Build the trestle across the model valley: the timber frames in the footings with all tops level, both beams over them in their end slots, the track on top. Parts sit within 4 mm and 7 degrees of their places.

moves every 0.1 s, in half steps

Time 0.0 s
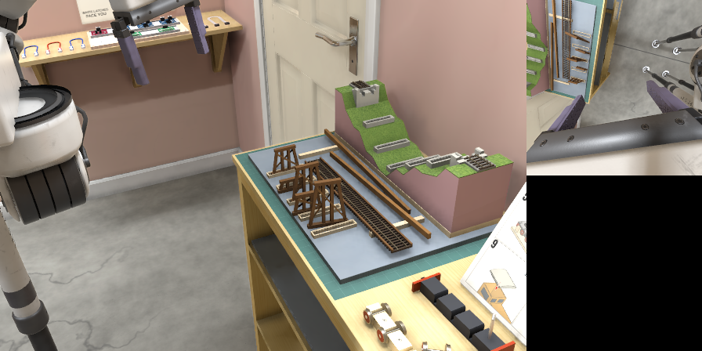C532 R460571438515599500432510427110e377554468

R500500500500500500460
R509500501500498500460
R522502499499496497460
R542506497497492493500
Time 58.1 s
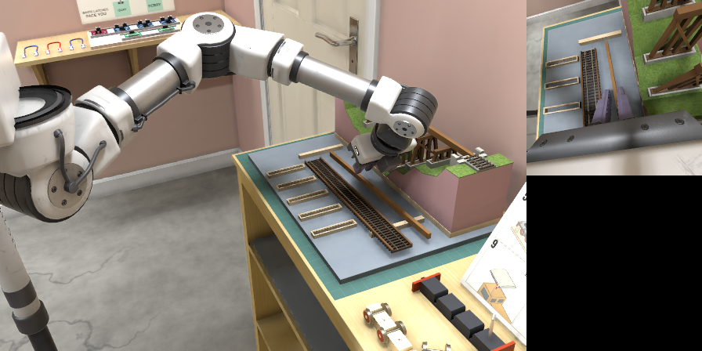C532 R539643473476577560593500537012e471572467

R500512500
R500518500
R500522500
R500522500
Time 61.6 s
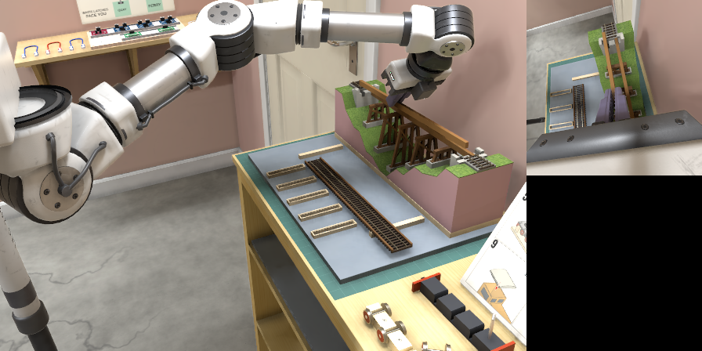C532 R557615490477576561594500535005e480565456

R500506500
R500504500
hold
hold
hold
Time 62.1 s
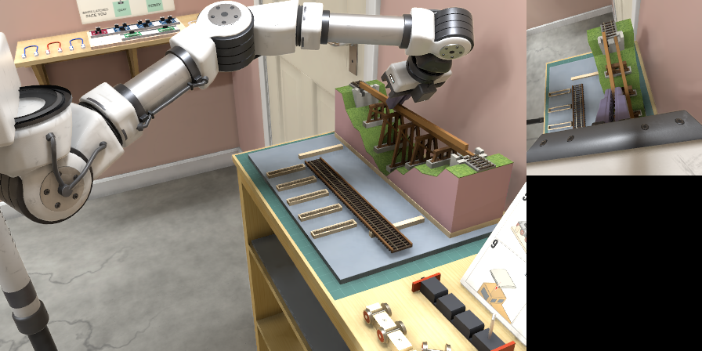C532 R557616490477576561594500535005e480566456

R500506500500502500500
R500510500
R499514502
R499514502
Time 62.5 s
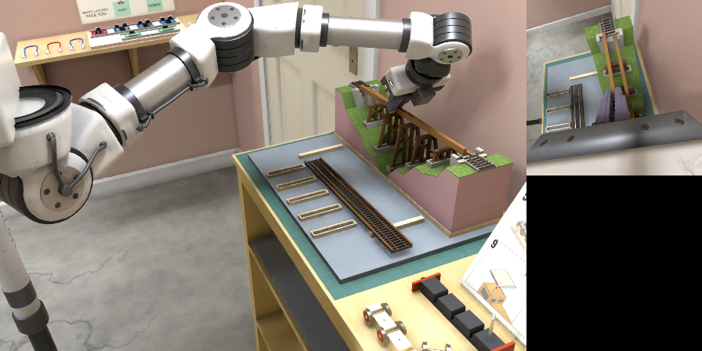C532 R557619490478576561594500534005e480566457

R499514502
R500512500
R502510501
R502510501502500501500
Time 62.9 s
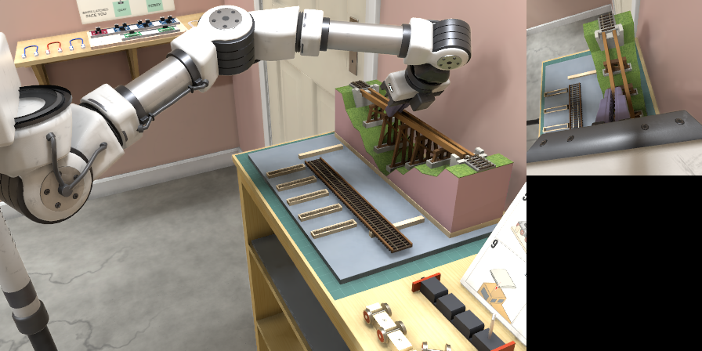C532 R557621490477576561594500535005e480568457

R500508500504500500500
R500508500504502500500
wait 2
R502502501500500500510
R500502500500500500507
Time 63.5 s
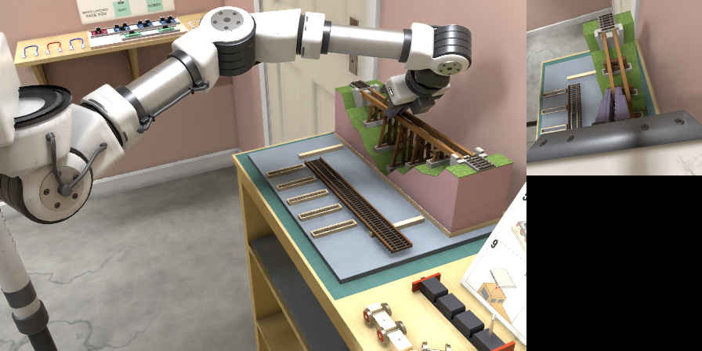C532 R557622490477574563594500534005e480568457

R500502500
hold
hold
hold
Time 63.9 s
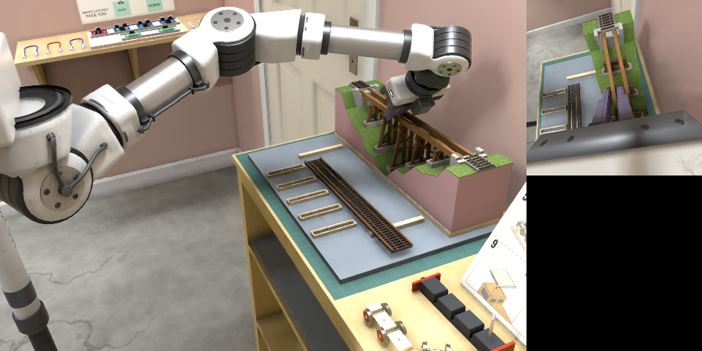C532 R557622490477574563594500534012e480568457

R500494500
R500486500
R499474497500500500540
R496464495500500500540
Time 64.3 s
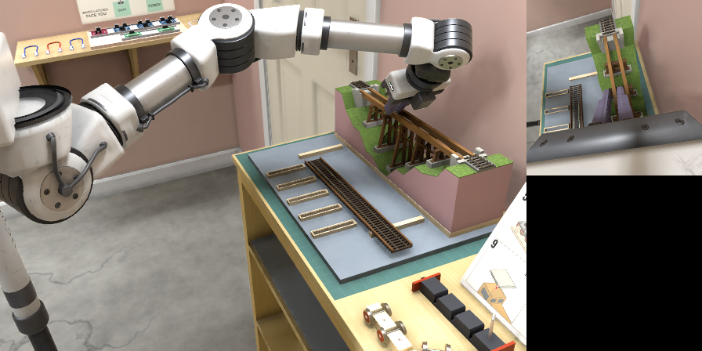C532 R557618490477574563594500534012e480567457

R482468484500500500540
R461482464497500501540
R444500446497500501527
R434520436497500501500
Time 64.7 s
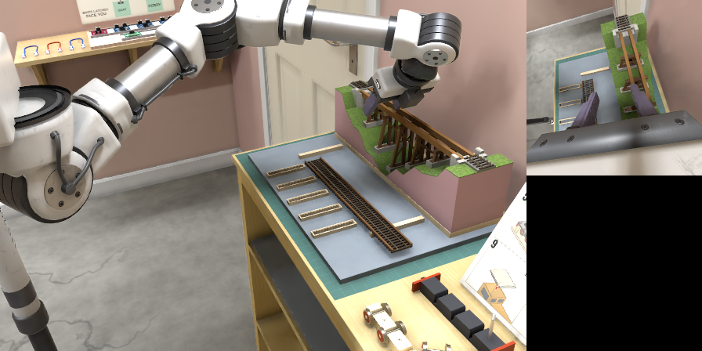C532 R548616481478575562594500534056e474561460

R430538431496500500500
R429552433496498500500
R435562438496498500500
R445572445
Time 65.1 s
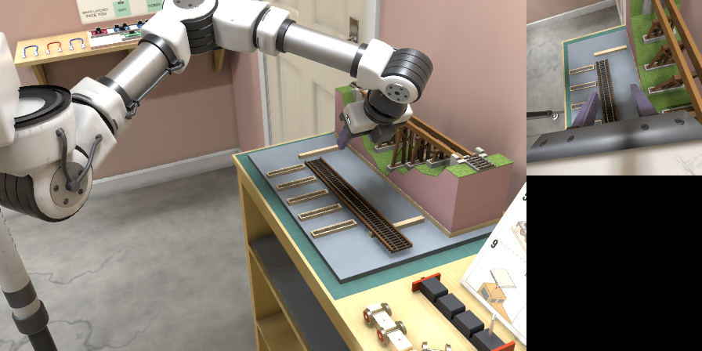C532 R533627467478577560594500534056e466561466

R460574459
R476566474497500501500
R488550485
R496534495
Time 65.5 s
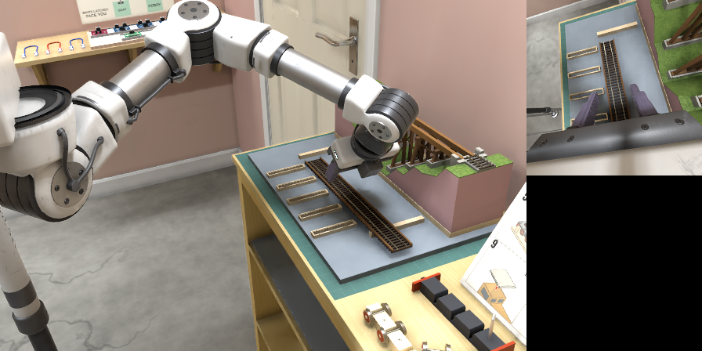C532 R529639462478577559594500534056e465566468

R499522497
R500514500
R500508500
R500504500
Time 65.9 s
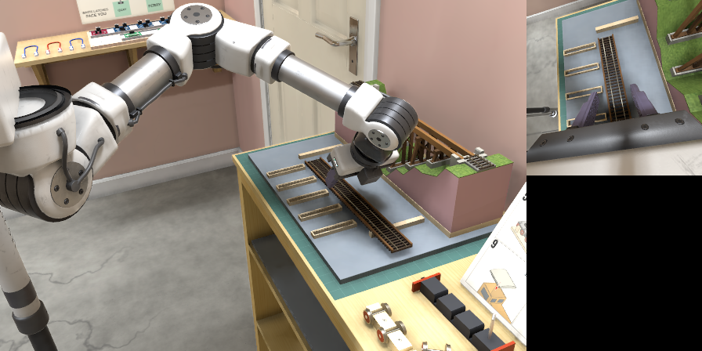C532 R529642462478578559594500534056e466568469

hold
R500502500
hold
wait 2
R500504500
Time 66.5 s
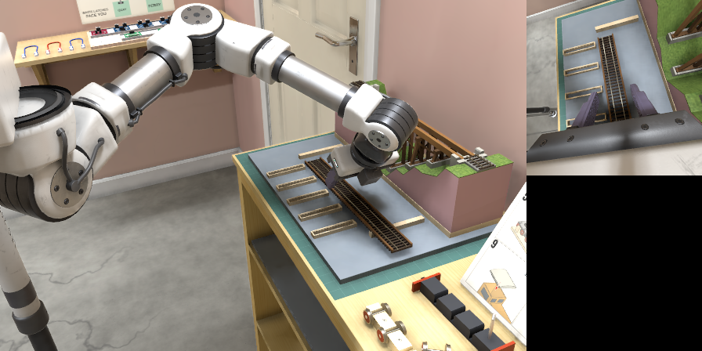C532 R529643462478578559594500534056e466568469

R500512500
R501518498
R501522498
R502520501
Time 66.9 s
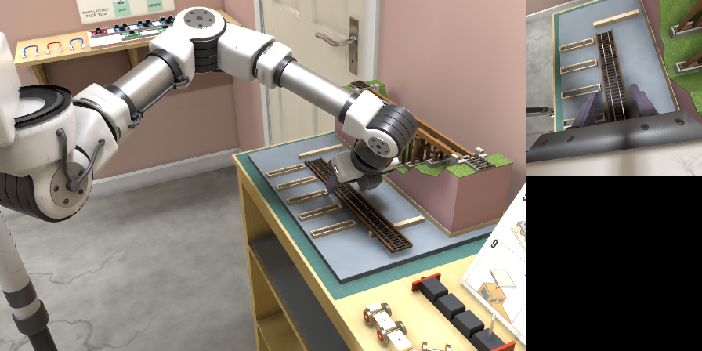C532 R529646462478578559594501534056e467570469

R502516501
R500512500
hold
R500504500
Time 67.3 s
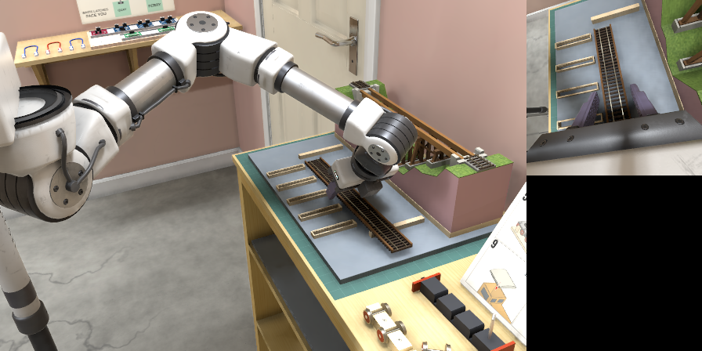C532 R529649462478577559594500534056e468572469

R500502500498498499479
hold
R500500500500500500500
hold
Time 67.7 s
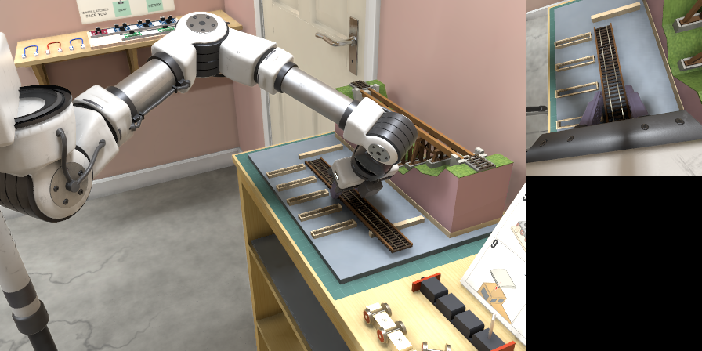C532 R529649462478578559594500534039e468572469

hold
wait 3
R499490502
R499478502
R501460503
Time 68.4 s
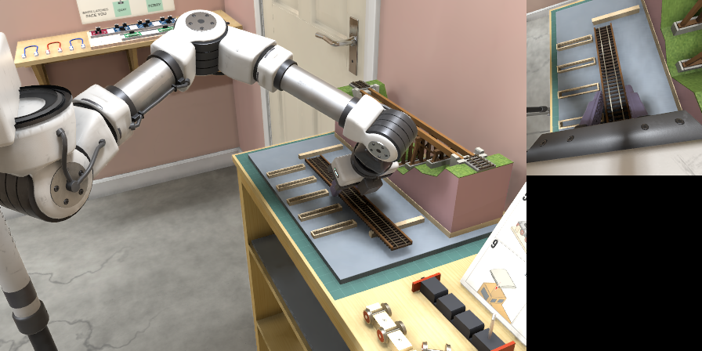C532 R529647462478578559594500534039e467571469

R504442505
R514422511e491468495
R527412521
R542408531
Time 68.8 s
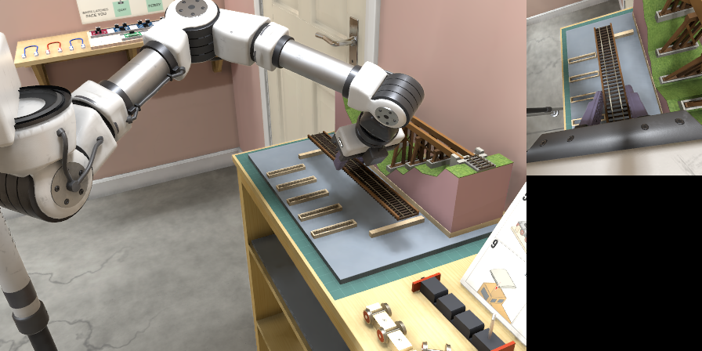C532 R531634464478578559594500534039e465564468

R554412538
R563420546
R570430550
R577444554503500499500
